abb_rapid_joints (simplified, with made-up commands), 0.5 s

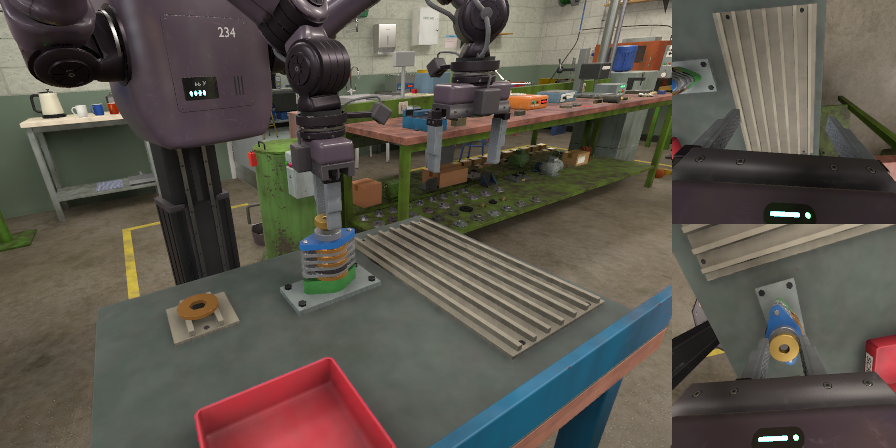R joints 130 3 -131 103 -44 30 -60, 452 -1 1011, 1 2 -100, 93 -38 0, 37. L joints 127 32 -131 89 -71 31 120, 545 225 1068, 0 0 -100, 38 93 0, 110. Torso joints 767. Base. Camera 844 -336 1219, -68 61 -40, 68 73 -4
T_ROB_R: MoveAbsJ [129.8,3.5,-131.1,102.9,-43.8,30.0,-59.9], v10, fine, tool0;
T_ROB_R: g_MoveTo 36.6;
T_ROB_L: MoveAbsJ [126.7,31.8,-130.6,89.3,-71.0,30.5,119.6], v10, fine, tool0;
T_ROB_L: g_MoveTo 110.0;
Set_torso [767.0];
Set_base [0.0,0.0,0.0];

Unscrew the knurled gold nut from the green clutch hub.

T_ROB_R: MoveAbsJ [130.5,3.1,-131.8,103.4,-43.4,30.9,-123.0], v10, fine, tool0;
T_ROB_R: g_MoveTo 27.1;
T_ROB_L: MoveAbsJ [126.5,31.7,-130.6,89.2,-70.9,30.5,119.7], v10, fine, tool0;
Set_base [-0.1,-0.2,0.0];
